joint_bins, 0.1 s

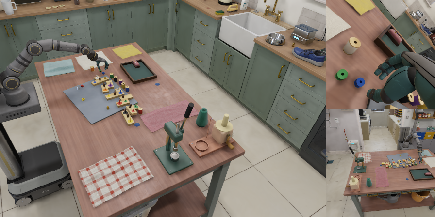R joints -9 42 -12 69 9 33 -1, 668 22 56, 0 0 -100, 100 -4 0, 30, tips 12 18 105, 20 60 105, 6 61 106. Torso joints 522. Base. Camera 243 -1625 1084, 39 65 -65, 88 -48 4

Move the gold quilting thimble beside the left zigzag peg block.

137 123 130 134 131 126 120 95 128 128 128 128 128 128 128 128 128 128 128 128 128
